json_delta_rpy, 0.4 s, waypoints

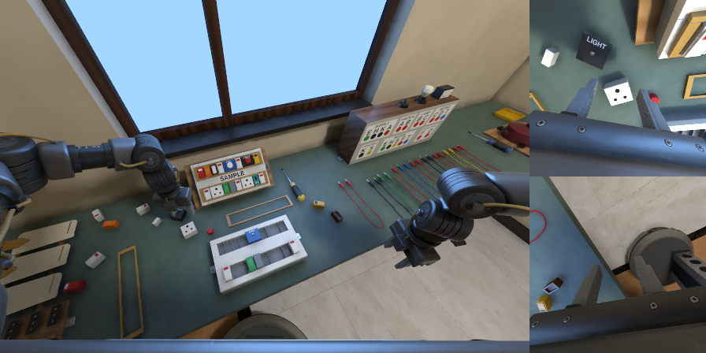R 342 -386 121, 0 0 -100, -99 -11 0, 50. L 509 304 85, 1 0 -100, 4 -100 0, 60. Base. Head 0 48. Camera 129 0 705, 67 0 -74, 0 -100 0

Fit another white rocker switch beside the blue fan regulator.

{"right": {"position": {"x": 0.0, "y": -0.1, "z": -0.2}, "rotation": {"roll": -0.1, "pitch": 0.0, "yaw": -0.1}}, "left": {"position": {"x": 44.3, "y": 160.8, "z": -2.9}, "rotation": {"roll": 0.2, "pitch": 0.1, "yaw": 28.2}}, "head": {"pan": -0.1, "tilt": 0.0}}
